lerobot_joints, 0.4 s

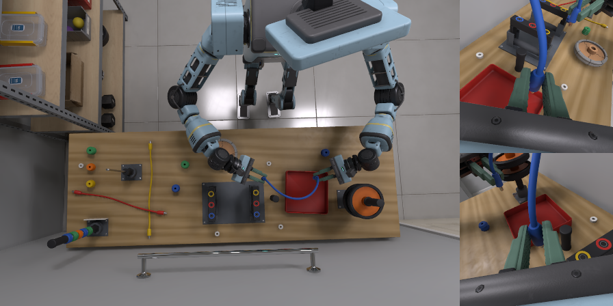R joints 52 37 -37 95 96 -45 -49, 564 -115 211, 39 86 -33, 91 -41 1, 17. L joints 57 35 -37 90 95 -55 -50, 569 115 209, 29 -86 -42, -95 -32 1, 17. Torso joints 470. Base. Camera 578 -264 1441, -10 1 -99, 4 100 1
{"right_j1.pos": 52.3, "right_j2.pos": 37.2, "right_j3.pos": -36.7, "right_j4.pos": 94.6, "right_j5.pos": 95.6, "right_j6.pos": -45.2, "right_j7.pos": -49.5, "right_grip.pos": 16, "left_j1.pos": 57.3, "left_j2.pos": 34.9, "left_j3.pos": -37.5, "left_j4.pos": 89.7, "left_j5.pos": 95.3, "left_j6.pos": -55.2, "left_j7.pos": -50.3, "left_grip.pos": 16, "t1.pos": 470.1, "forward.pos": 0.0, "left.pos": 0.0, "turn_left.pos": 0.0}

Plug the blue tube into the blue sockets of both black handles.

{"right_j1.pos": 52.3, "right_j2.pos": 37.1, "right_j3.pos": -36.6, "right_j4.pos": 94.3, "right_j5.pos": 95.9, "right_j6.pos": -45.3, "right_j7.pos": -49.8, "right_grip.pos": 0, "left_j1.pos": 57.4, "left_j2.pos": 34.8, "left_j3.pos": -37.6, "left_j4.pos": 89.5, "left_j5.pos": 95.2, "left_j6.pos": -55.2, "left_j7.pos": -50.3, "left_grip.pos": 0, "t1.pos": 470.1, "forward.pos": 19.7, "left.pos": -31.2, "turn_left.pos": -0.1}
